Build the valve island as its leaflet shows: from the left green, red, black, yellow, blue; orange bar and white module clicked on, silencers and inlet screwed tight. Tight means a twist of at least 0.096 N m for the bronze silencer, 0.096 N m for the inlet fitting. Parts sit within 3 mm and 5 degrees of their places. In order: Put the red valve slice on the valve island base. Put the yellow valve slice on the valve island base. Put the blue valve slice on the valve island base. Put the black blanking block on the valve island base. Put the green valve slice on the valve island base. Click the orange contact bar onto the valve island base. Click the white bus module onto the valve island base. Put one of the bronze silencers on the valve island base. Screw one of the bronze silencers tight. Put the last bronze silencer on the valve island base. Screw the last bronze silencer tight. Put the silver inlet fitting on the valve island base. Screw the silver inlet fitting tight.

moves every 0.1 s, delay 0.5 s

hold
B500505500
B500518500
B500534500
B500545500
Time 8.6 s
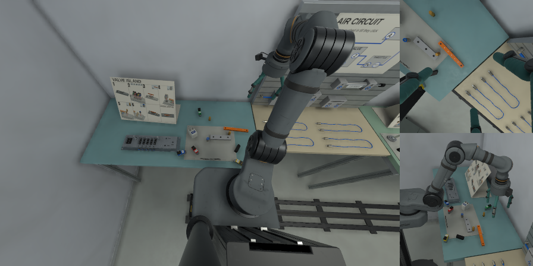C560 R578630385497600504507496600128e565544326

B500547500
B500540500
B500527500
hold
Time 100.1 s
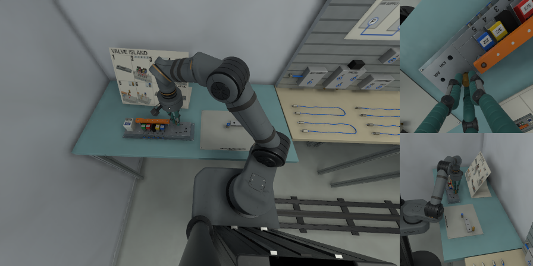C560 R467647350500600500400500509015e517559321

R500499500500554500500
R500499500500554500500e501507499
R500499500500554500500
R500499500500551500510
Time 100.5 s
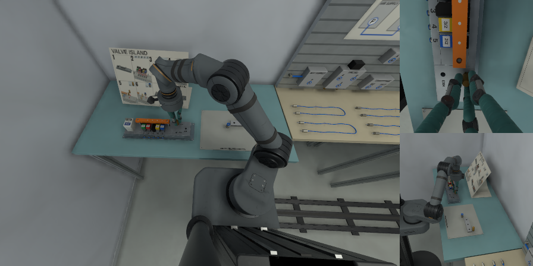C560 R467647350500600499440500580015e517561322

R500499500500531500508
R500499500500510500500
hold
R500501500500496500500
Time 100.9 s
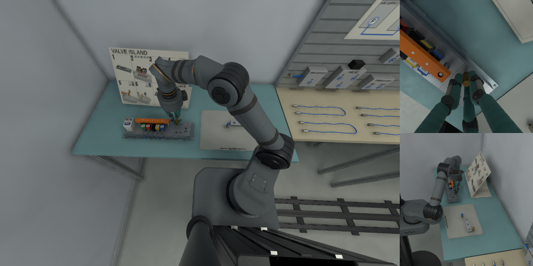C560 R467647350500600500519500598015e517562321

R501501499500477500500
R501500499500456500500
R500499500500447500500
R500500500500446500500
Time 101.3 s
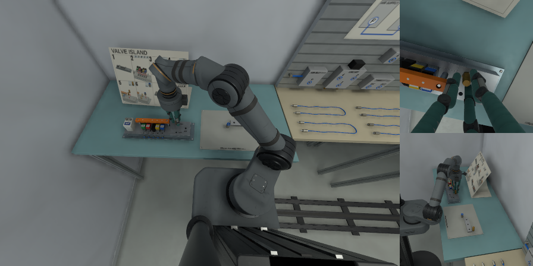C560 R467647350499600500555501584024e518563321

R500500500500445500500
R500500500500446500500
R500500500500446500500e500499500
R500500500500446500500
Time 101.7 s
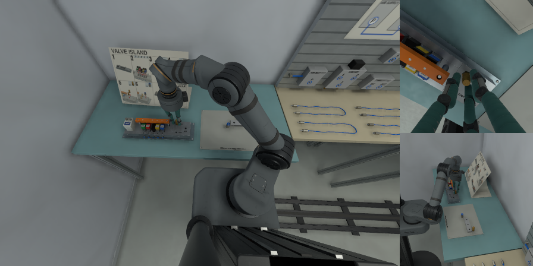C560 R467647350499600500513500599023e518562321

R500500500500446500500
R499500500500446500500
R500500500500445500500
R500500501500445500500
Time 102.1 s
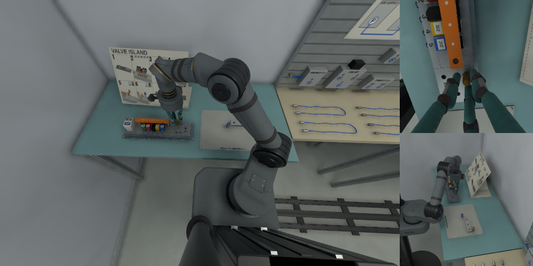C560 R467647350500600500435500576023e517560321

R501500500500446500500
R500500500500446500500
R500500500500446500500
R500500500500446499500
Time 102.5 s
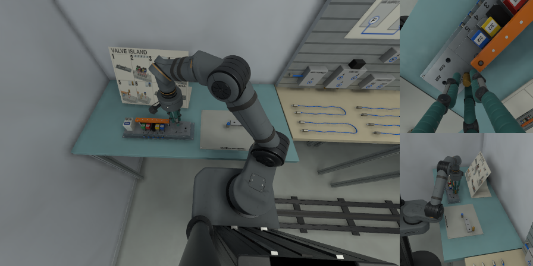C560 R467646350499600500400499502023e517558321

R500500500500445500500
R500500500500446500500
R500500500500446500500e500503501
R500500500500446499500
